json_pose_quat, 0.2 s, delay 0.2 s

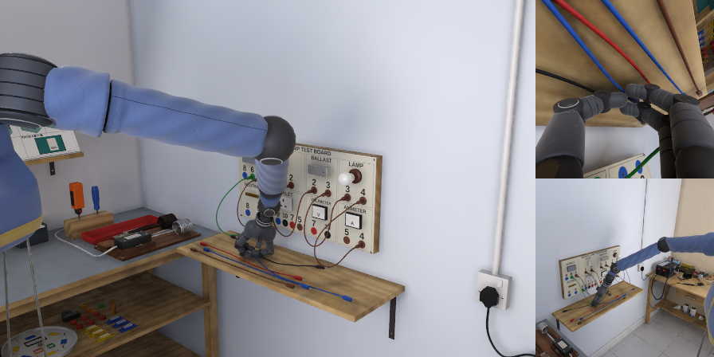R 940 -398 834, 38 39 -84, -29 91 29, 0, tips 0 -7 158, 15 10 159, -15 3 159. Base. Camera -831 -1059 1577, 92 31 -24, 32 -95 -1
{"arm": {"position": [0.940, -0.398, 0.834], "rotation": [0.220, -0.110, 0.953, 0.178], "gripper": 0.000, "thumb": [0.000, -0.007, 0.158], "index": [0.015, 0.010, 0.159], "middle": [-0.015, 0.003, 0.159]}, "base": [0.000, 0.000, 0.000]}

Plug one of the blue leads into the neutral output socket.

{"arm": {"position": [0.940, -0.399, 0.831], "rotation": [0.220, -0.110, 0.953, 0.177], "thumb": [0.000, -0.003, 0.155], "index": [0.015, 0.006, 0.158], "middle": [-0.015, 0.000, 0.157]}}
